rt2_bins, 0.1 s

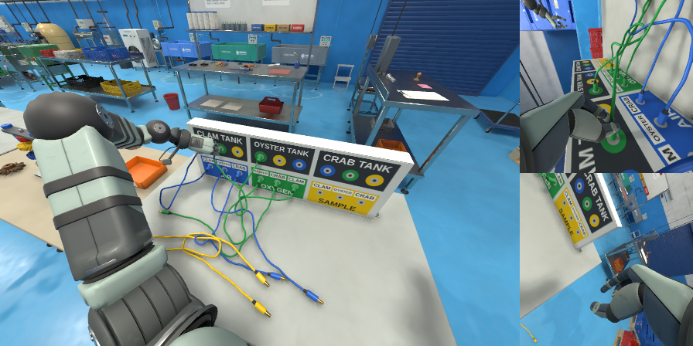R 475 -272 1078, 8 -19 -98, 91 42 -1, 11, tips 13 22 104, 13 56 105, 5 36 62, -8 34 55. L 468 495 989, 68 14 -72, -28 96 -8, 0, tips 15 -32 105, 14 -46 106, 6 -37 53, -9 -36 47. Base. Head 35 41. Camera 120 48 1369, 61 43 -66, 57 -82 0

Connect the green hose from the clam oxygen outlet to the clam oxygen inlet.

0 128 128 128 128 128 128 219 128 128 128 128 128 128 128 128 128 128 128 128 129 128 128 128 128 128 255 128 128 128 128 128 128 128 128 128 128 128 128 128 128 128 128 128
